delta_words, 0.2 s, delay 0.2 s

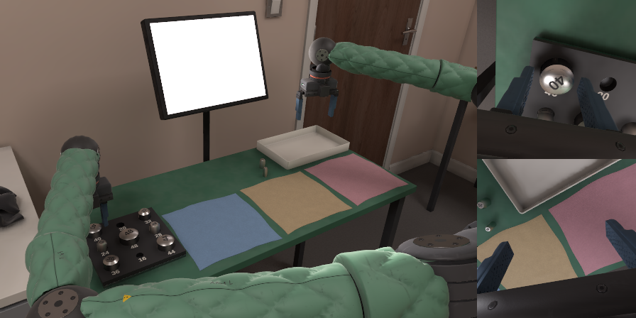R 275 525 1292, 0 100 0, 95 0 31, 110. L -354 680 865, 0 100 0, 83 0 55, 52. Base. Camera 727, 2 48 88, 100 -4 0

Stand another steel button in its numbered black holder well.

R right 0 L right 18 up 41 away 17 tipaway 0 B500500500
